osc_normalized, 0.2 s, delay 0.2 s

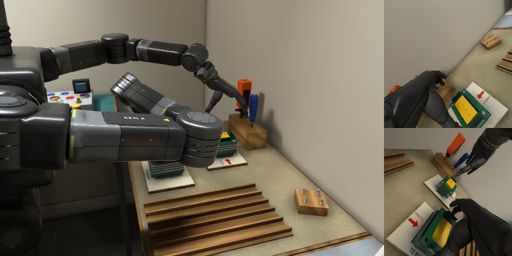R 398 35 95, 0 -13 -99, 100 -6 1, 96, tips 16 -21 118, 21 113 120, 4 90 126, -13 114 118, -28 110 98. L 619 55 149, 2 -1 -100, -90 43 -2, 96, tips 15 21 119, 21 -113 120, 3 -99 125, -13 -114 118, -28 -111 97. Base. Camera 113 -714 529, 40 81 -42, 90 -44 0

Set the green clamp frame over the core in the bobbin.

[-0.005, 0.004, -0.052, 0.000, 0.000, 0.000, -0.92, 0.000, 0.000, 0.000, 0.000, 0.000, 0.000, 0.000, 0.000, 0.000, 0.000, 0.000, 0.000, 0.000, 0.000, 0.000, 0.000, 0.000, 0.000, 0.000, 0.000, 0.000, -1.00, 0.000, 0.000, 0.000, 0.000, 0.000, 0.000, 0.000, 0.000, 0.000, 0.000, 0.000, 0.000, 0.000, 0.000, 0.000, 0.000, 0.000, 0.000]
